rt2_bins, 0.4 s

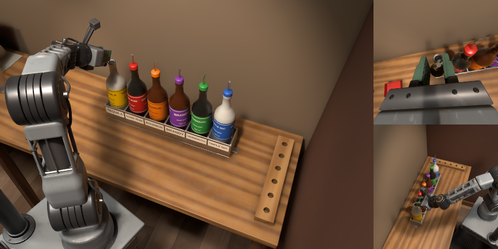R 461 324 1148, 82 18 -55, 21 -98 0, 28. Camera -84 -461 1844, 52 40 -76, 62 -78 1

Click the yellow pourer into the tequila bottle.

0 143 131 127 128 128 128 213
